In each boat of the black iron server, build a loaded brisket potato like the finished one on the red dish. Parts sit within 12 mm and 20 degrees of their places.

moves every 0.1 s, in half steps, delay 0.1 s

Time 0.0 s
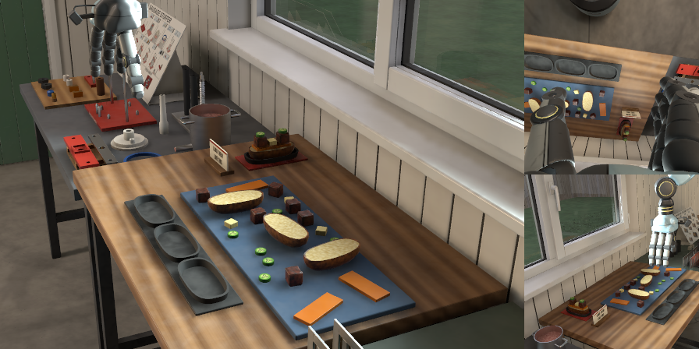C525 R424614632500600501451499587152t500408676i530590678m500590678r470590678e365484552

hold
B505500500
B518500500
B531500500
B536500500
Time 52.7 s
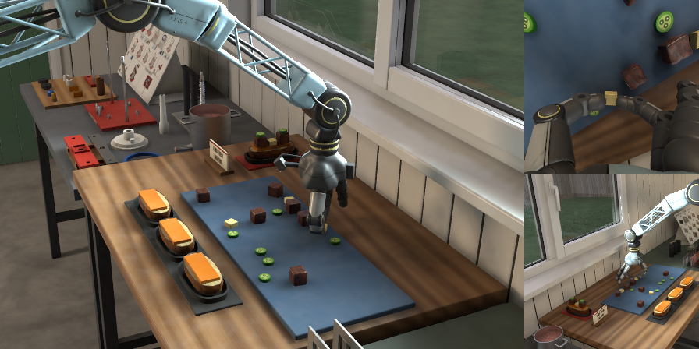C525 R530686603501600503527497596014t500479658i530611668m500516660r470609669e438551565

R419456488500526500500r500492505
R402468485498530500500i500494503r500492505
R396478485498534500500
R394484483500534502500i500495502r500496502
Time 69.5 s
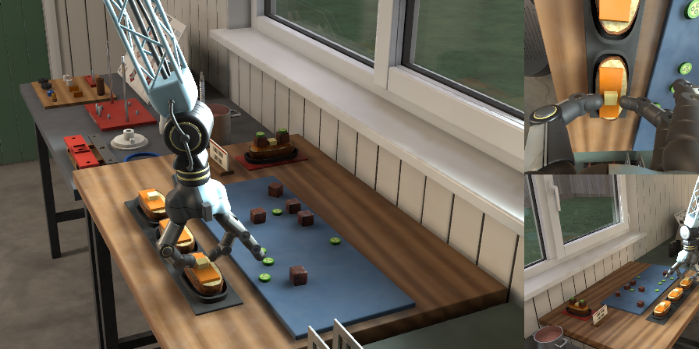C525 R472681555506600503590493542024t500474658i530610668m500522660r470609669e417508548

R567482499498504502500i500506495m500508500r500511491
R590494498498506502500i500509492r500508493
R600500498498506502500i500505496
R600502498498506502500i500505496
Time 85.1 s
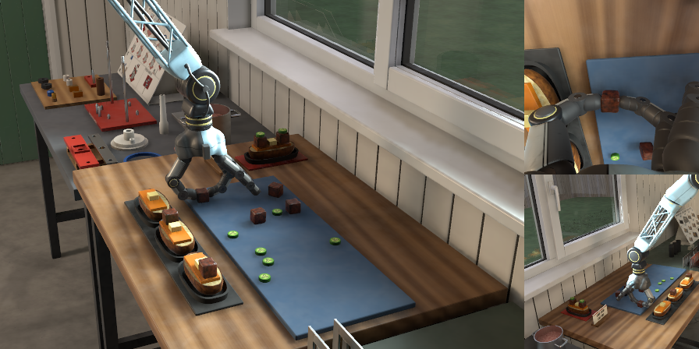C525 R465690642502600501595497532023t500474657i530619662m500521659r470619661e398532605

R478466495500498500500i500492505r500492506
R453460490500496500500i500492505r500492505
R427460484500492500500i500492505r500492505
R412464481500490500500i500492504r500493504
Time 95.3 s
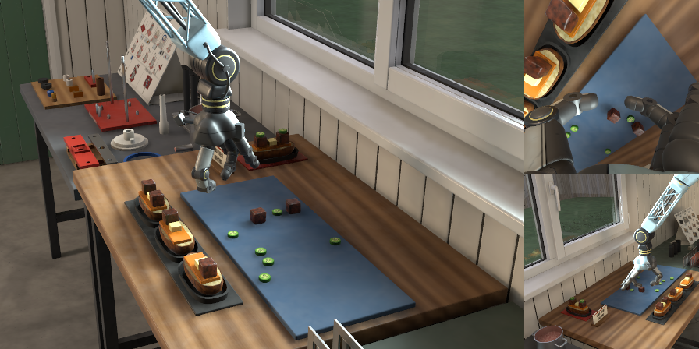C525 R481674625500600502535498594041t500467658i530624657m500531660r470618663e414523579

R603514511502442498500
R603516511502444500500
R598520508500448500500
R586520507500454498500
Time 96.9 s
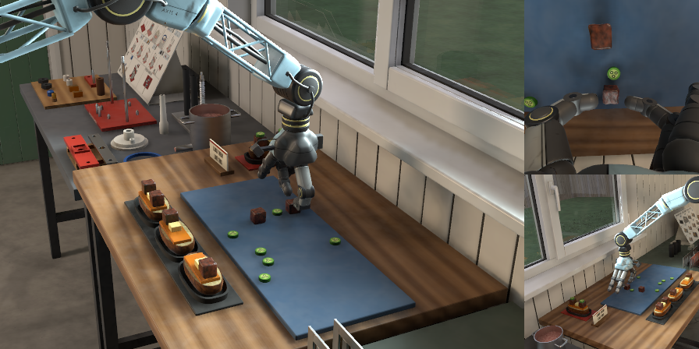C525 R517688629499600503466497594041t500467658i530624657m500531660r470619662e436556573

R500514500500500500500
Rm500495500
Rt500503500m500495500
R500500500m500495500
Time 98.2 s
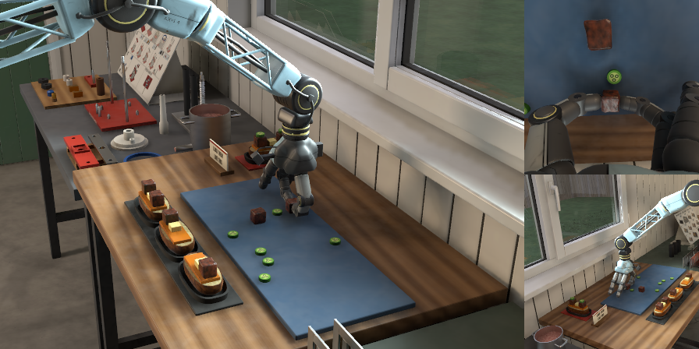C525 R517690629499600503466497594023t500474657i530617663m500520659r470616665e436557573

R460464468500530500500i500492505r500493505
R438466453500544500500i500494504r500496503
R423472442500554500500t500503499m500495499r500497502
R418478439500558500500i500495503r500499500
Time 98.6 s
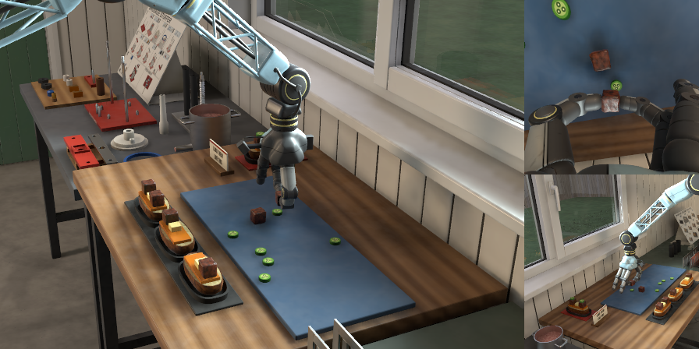C525 R507682621500600503492497600023t500474658i530607670m500520659r470609670e428536571

R418482439500558502500i500497502r500501499e451420501
R418486439498558502500r500499500e449430503
R419488441498558502500i500498501r500497502e451438503
R418492439498558502500i500499500
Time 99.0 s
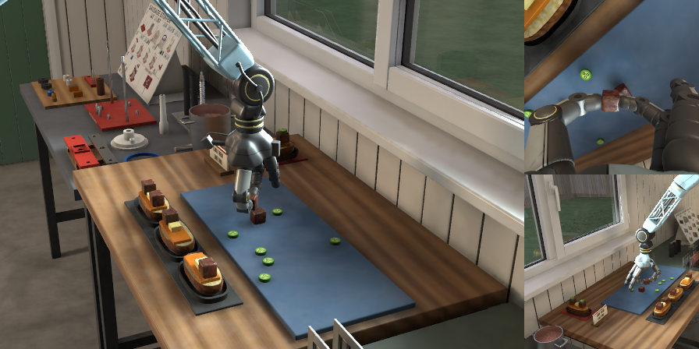C525 R491678609502600503530496595022t500474658i530604672m500520660r470608670e420523570

R418494439498558502500r500496502
R418496439498558502500i500499500r500498501
R419496443500556502500i500497501
R428500447500550500500r500498501
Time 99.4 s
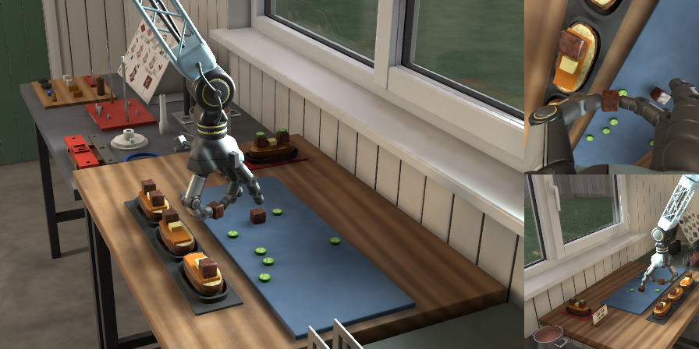C525 R471677594502600502573497569022t500474658i530602673m500520660r470603672e408509570

R439502457498542500500
R456506469498532502500
R468510479498522502500
R484506485498512502500
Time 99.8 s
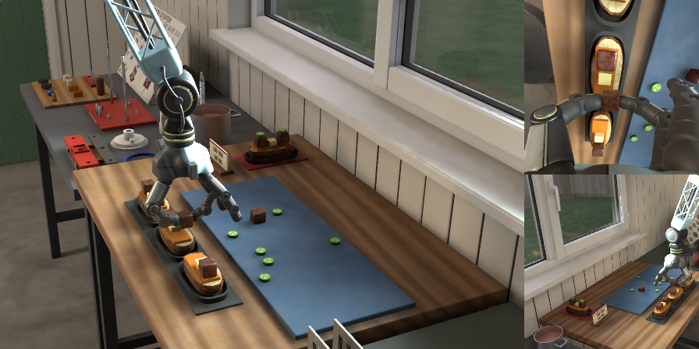C525 R459677585503600502590496544022t500474658i530600674m500520660r470602673e404506570

Rm500495498r500498501
hold
hold
R502512502500500500500
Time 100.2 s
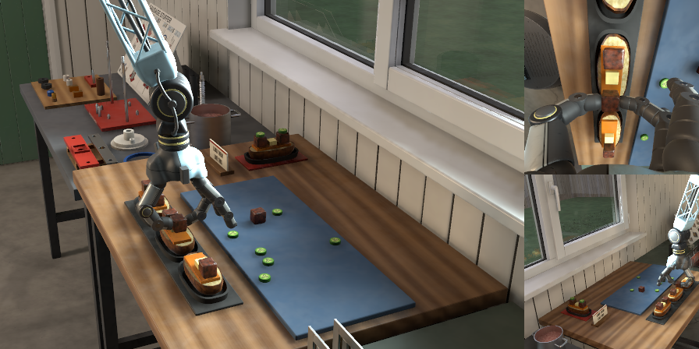C525 R458678584502600501591497541022t500474658i530600674m500520660r470600674e404506570

R502522502500502500500t500502499m500496498
R502520502t500501500m500499500
R502510502t500499500m500501500
R500502500
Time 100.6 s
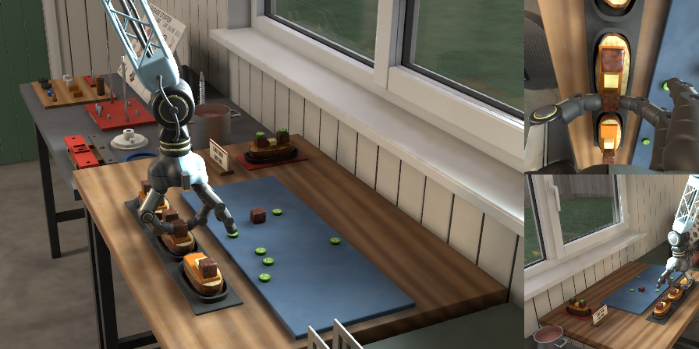C525 R458681584502600501591498540023t500474658i530600674m500520660r470600674e406508571

Rt500499500m500501500
Rt500498500
Rt500496500m500503500
Rt500494500i500508496m500507500r500508495
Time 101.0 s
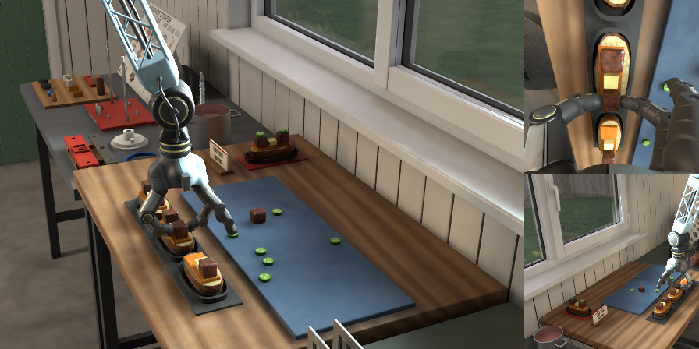C525 R458682584502600501591497540026t500473658i530600674m500522661r470600674e406508571

Rt500496500i500515491m500506499r500516490
Rt500502500i500516490m500501499r500516490
R500488500t500501500i500515489m500501500r500515489
R500466500t500498500i500511491m500504500r500510492
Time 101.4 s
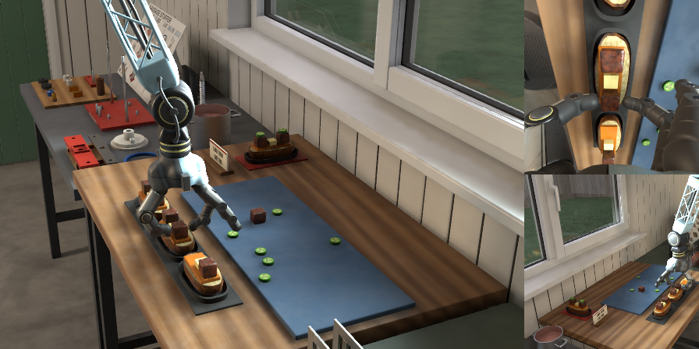C525 R458682584502600501591497541035t500469658i530612667m500527660r470613666e406508571

R517456512i500508494r500507494
R543458535i500505496r500505496
R573476559
R590496572500498500500e520546545
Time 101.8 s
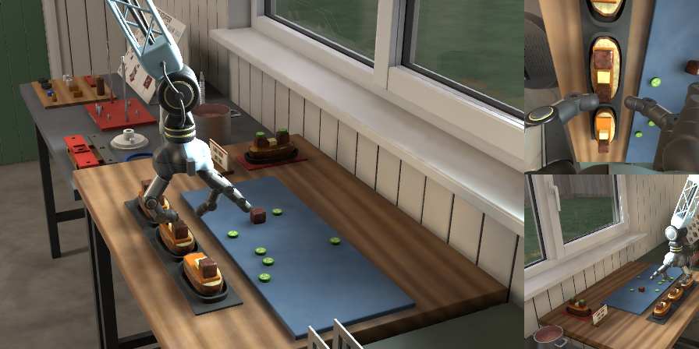C525 R465673590502600501591497541040t500467658i530625657m500531660r470624657e403507573

R598512578i500502498e532564548
R599520582500498498500
R591524574i500504496
R578526562
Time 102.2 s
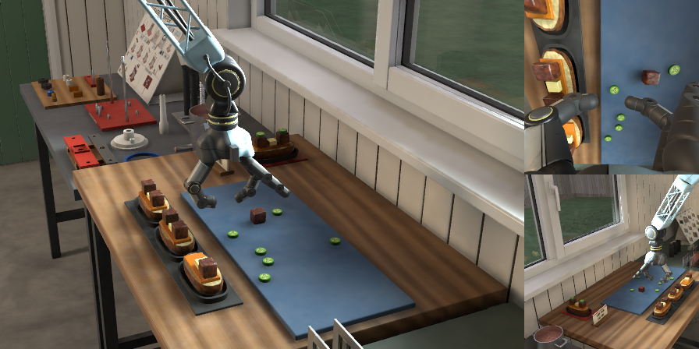C525 R486676607502600501591498542041t500467658i530622659m500531660r470625657e411522583

R560526548
R543524533502498498500i500504496
R522518517i500503497
R508508506
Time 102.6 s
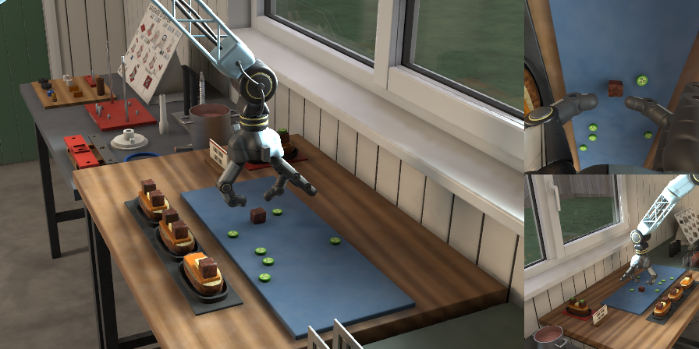C525 R497681616502600500590498543041t500466658i530622660m500531660r470625657e416532587

hold
hold
R500502498
R500512498i500503497
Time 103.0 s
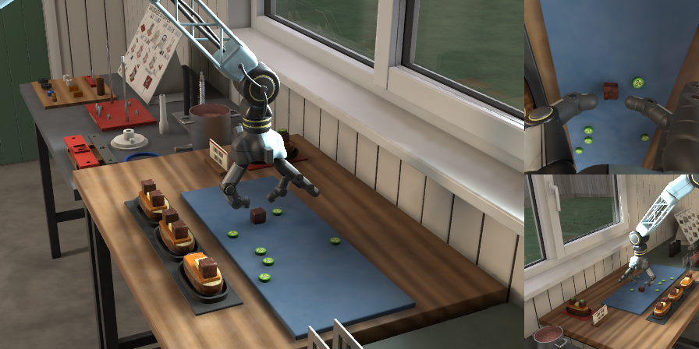C525 R498682616503600501590497543041t500466658i530621660m500531660r470625657e416533587

R500526500
R500534500
R500536500t500503500i500504496m500498500
R500526500t500506500m500495500
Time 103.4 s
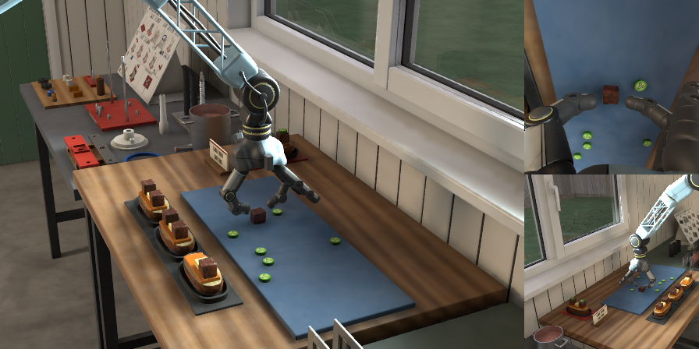C525 R498687616503600501590497543041t500466658i530620661m500531660r470625657e418537587

R500514500
R500504500m500495500
Rt500503500m500495500
Rm500495500
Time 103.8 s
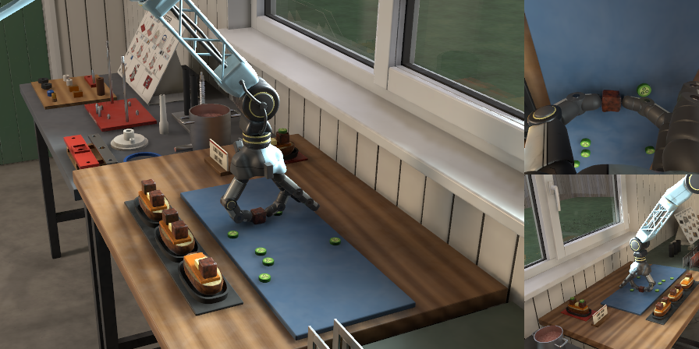C525 R498690616503600501590497543031t500472658i530620662m500526660r470625657e419538588

Rt500503500m500495500
Rt500503500m500495500
Rt500499500m500499500
Rt500500499i500504496m500497498r500499501
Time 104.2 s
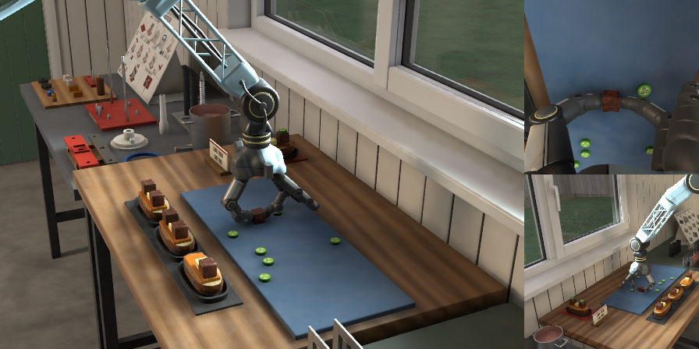C525 R498690616503600501590497543024t500474658i530619662m500521661r470625657e419538588

Rt500502498i500499500m500496497r500494505
R500498498i500497503m500496498r500491507
R500488498t500504499i500496503m500496499r500492507
R496476493t500503499i500497502r500492506
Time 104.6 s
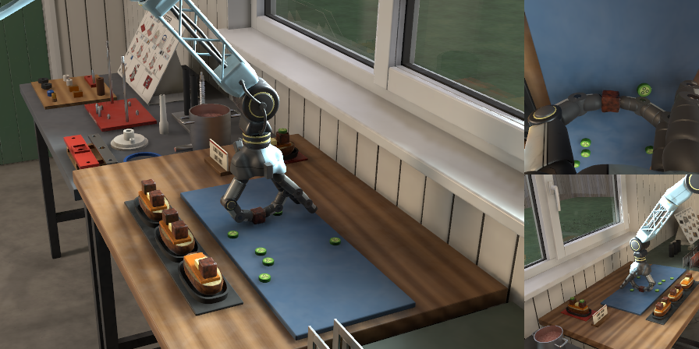C525 R498689616503600501590497543023t500474657i530615665m500520659r470617663e419538587

R484470473i500497502m500496499r500492506
R469470446i500495503m500495498
R457472420500502502500t500503499i500494504r500494504
R447474401
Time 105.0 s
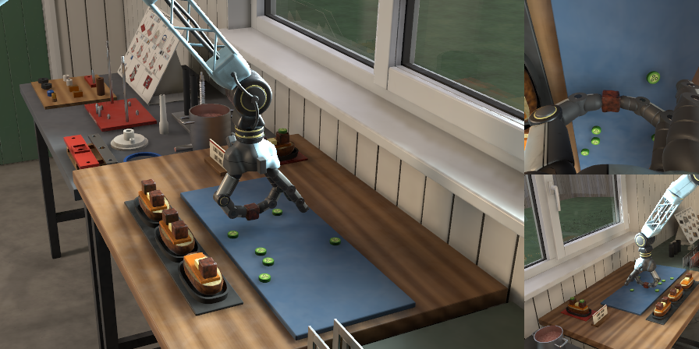C525 R493684608503600501590497543023t500474657i530611668m500520660r470610669e417531584

R441476395i500495503r500497502
R439480395
R441484395r500498501
R443486396i500497501
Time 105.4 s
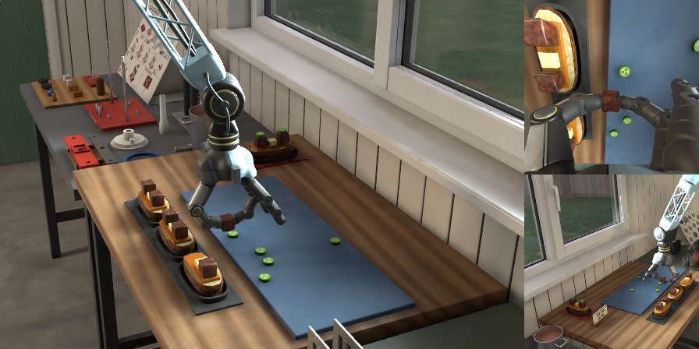C525 R480679586503600502591497542023t500474657i530605672m500520660r470607671e414516571

R448488407
R455494422i500497501r500498501
R466502442i500497501r500498501
R478506460e502492483
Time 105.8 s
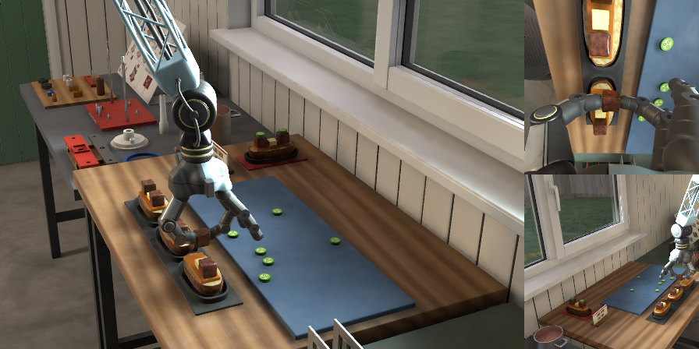C525 R469677565503600501591497542023t500474657i530601673m500520660r470604672e412506557

R489504480r500498501e501498496
R497502495
hold
Rr500498501
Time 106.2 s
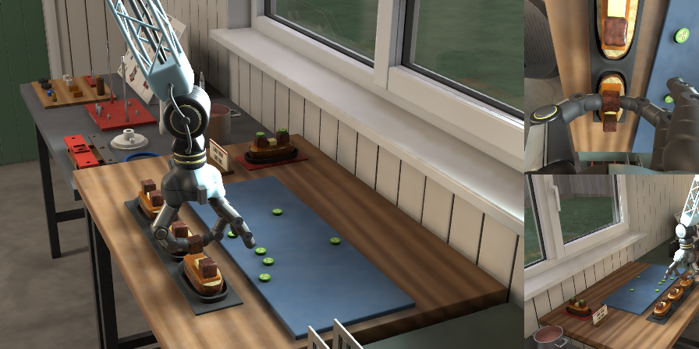C525 R468678563502600501591497542023t500474657i530599674m500520660r470603673e412506556

R500502500
R502510500500504500500
R502518502t500502500m500496499
R500518502500504500500t500501500m500499500
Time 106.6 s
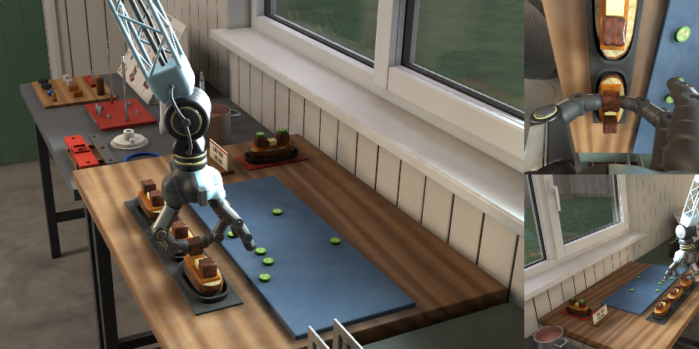C525 R468680563502600501591498540023t500474657i530599674m500520660r470601673e413508557

R500512500t500499500m500501500r500501500
R500504500
R500502500m500501499
Rt500499500
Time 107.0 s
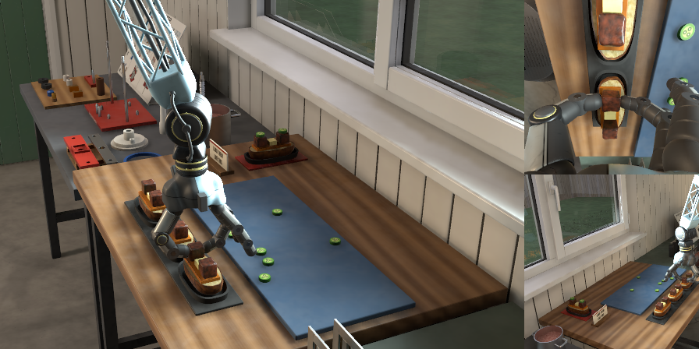C525 R468682563502600501592497539025t500473658i530599674m500522660r470602673e414509557

Rt500496500m500503500
Rt500494500i500508496m500507500r500507495
R500498500t500496500i500516490m500506500r500512492
R500486500t500499500i500519488m500503500r500517488
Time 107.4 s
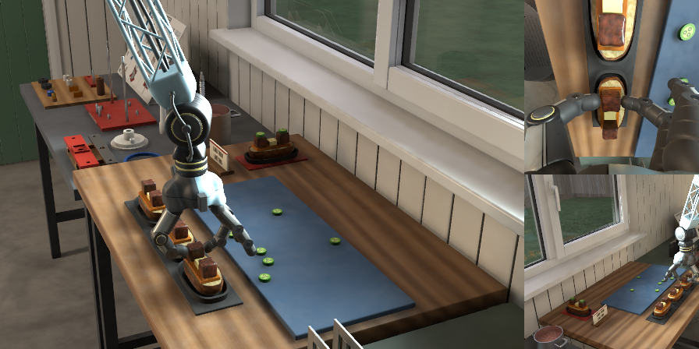C525 R468682563502600501592497539033t500470658i530603672m500526660r470605671e414509557

R502468500i500516489m500501500r500515489
R522458505i500511492r500511492
R548458512t500503500i500507495m500499500r500507494
R570478517t500501500r500503497
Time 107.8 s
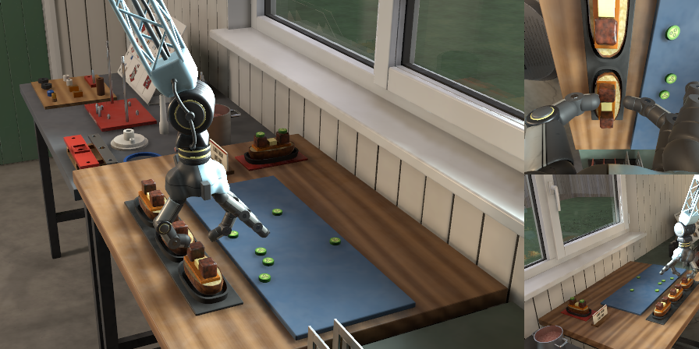C525 R473674564503600501592497539035t500470657i530624658m500528660r470624658e411505557

R583500520t500503500i500499501m500496499r500499501
R587518521i500500499m500498500r500502498
R587528521t500501500i500500499
R578534519t500499501i500502498e541558517
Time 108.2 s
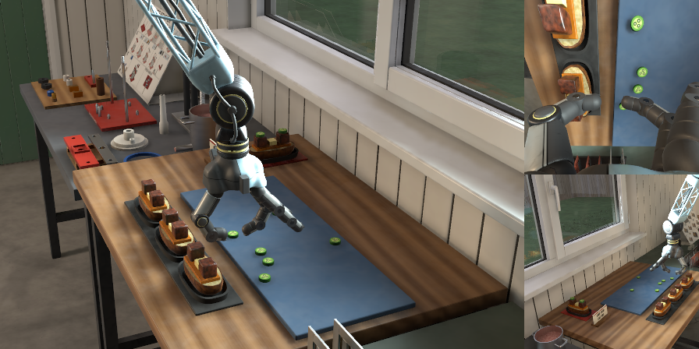C525 R489676568502600501592498539030t500472658i530622659m500526659r470622660e417512559

R567536515t500499500m500499500
R550532513t500502499i500502498m500496499r500501499
R535528508t500501500i500504497m500500501r500503497
R517516504i500505496r500504496
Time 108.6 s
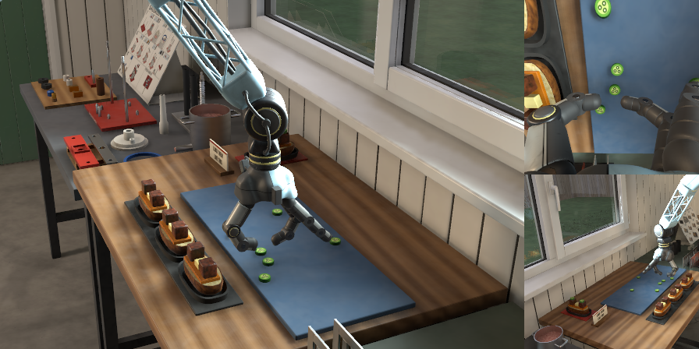C525 R502683571502600501592498539028t500472657i530620661m500524659r470621660e425525562

R504506501i500505496m500501501
hold
hold
R498520500r500505496
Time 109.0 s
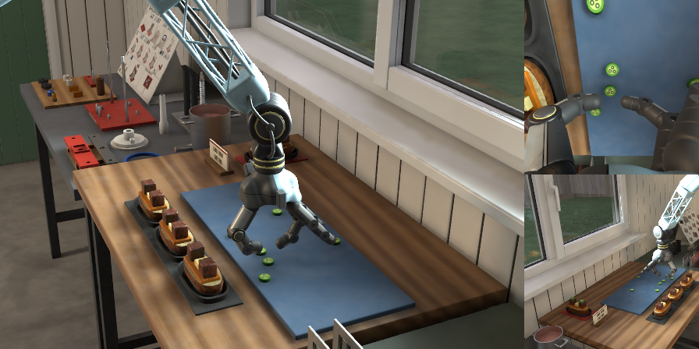C525 R504684572502600501592498539029t500472658i530625657m500525660r470621660e427527562

R498538498
R498536498r500503497
R500520500t500502500m500498500
R500508500t500505500m500495500
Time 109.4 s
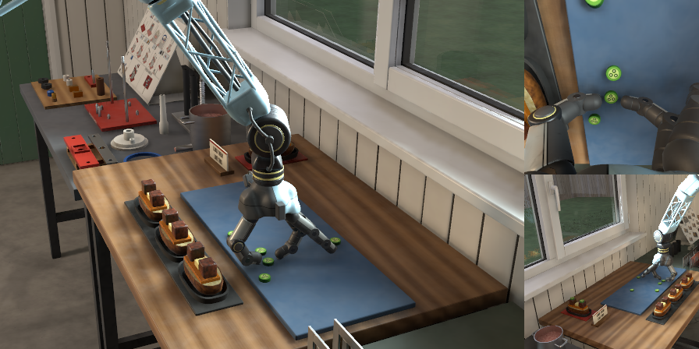C525 R503691572502600501592498539028t500472658i530625657m500524660r470625657e429531563

R500504500t500505500m500495500
R500502500t500504500m500495500
Rt500503500m500495500
Rt500503500m500495500
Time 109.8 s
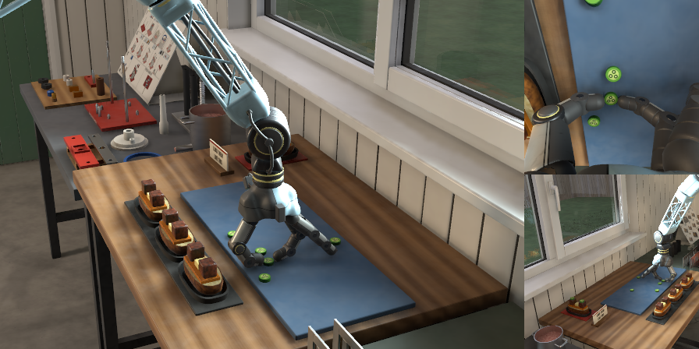C525 R503692572502600501592497539018t500477658i530625657m500519660r470625657e429532563

Rt500503500m500495500
Rt500500499i500499501m500498499r500499501
Rt500501498i500495505m500495497r500495505
Rt500502498i500493506r500493506
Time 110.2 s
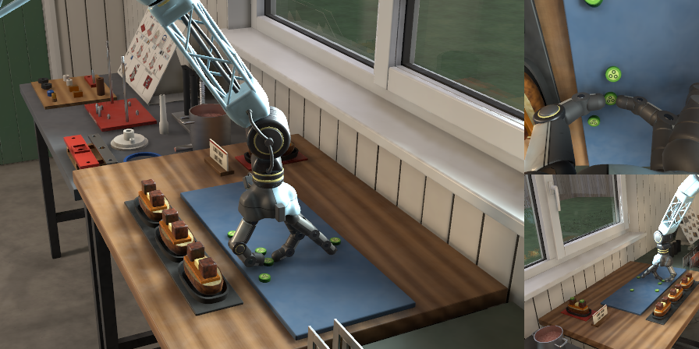C525 R503691572502600501592497539015t500478658i530624658m500516660r470624658e429532563

Rt500504499i500493506m500495498r500493506
R500498500i500492506r500492506
R500488500i500492506r500492506
R496476499t500503498i500492506r500492506
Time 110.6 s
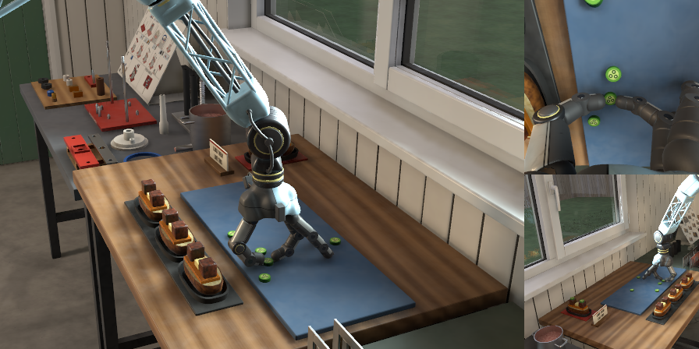C525 R503691572502600501592497539014t500478658i530614665m500516660r470614665e429531563

R483460496i500492505r500492505
R463448490
R441446485
R424450481i500495503r500495503
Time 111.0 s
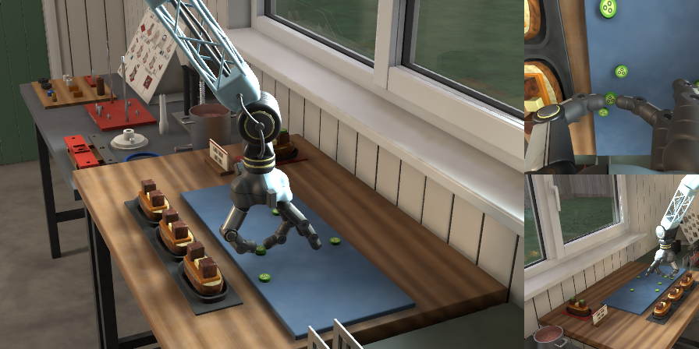C525 R496681570503600501592497539014t500478658i530606670m500516660r470606670e422520561

R413458479i500494503r500494503
R413466477
R417474478
R424482481
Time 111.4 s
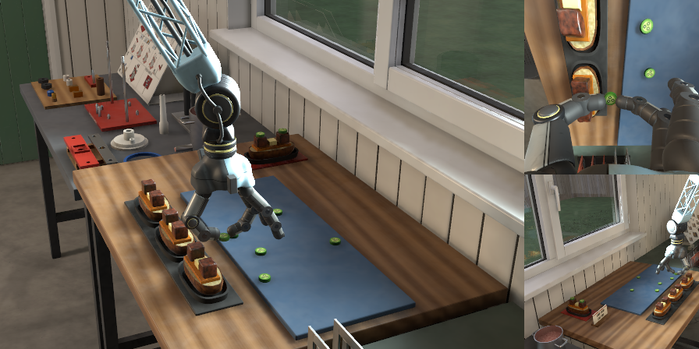C525 R479673565503600501592496539014t500478658i530601673m500516660r470601673e414509558

R442492487
R461500490
R479504497
R494502499
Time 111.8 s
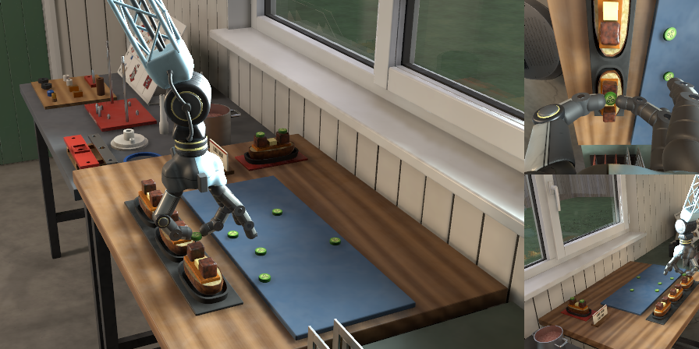C525 R468672563503600501592497539014t500478658i530600674m500516660r470600673e408502556

hold
hold
R502512500
R502522502t500502499m500496498
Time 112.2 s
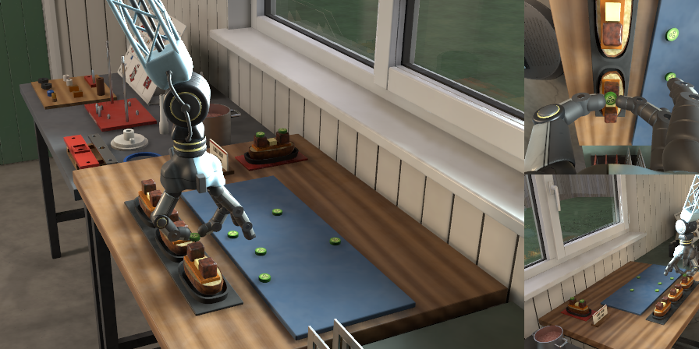C525 R468673563502600501592497539014t500478658i530600674m500516660r470600673e409503556

R502522502t500501500m500499500
R502512500t500499500m500501500
R500504498
Rt500498500m500502500
